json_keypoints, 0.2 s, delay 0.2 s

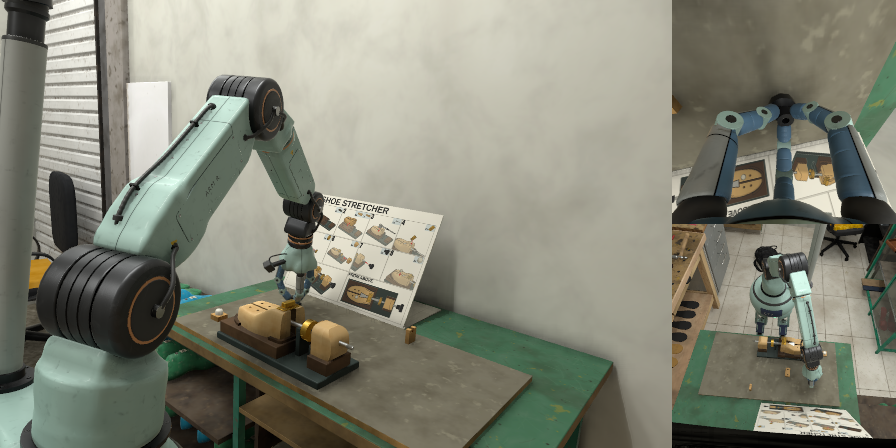R 541 257 46, 12 19 -97, 55 81 23, 15, tips 0 -15 146, 14 9 146, -13 8 146. Base. Camera -269 -555 465, 75 64 -20, 66 -75 5
{"arm": {"points": [526.0, 234.6, 162.9, 531.4, 243.0, 42.0, 550.5, 271.3, 49.9], "thumb": [0.0, -14.6, 146.2], "index": [14.2, 8.5, 146.3], "middle": [-13.4, 7.8, 146.2]}, "base": [0.0, 0.0, 0.000]}

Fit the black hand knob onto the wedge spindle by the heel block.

{"arm": {"points": [519.7, 250.6, 180.5, 534.7, 250.6, 61.0, 543.9, 268.5, 63.9], "thumb": [0.0, -8.5, 143.6], "index": [7.3, 4.2, 143.3], "middle": [-6.9, 4.2, 143.3]}, "base": [0.1, 0.1, 0.000]}
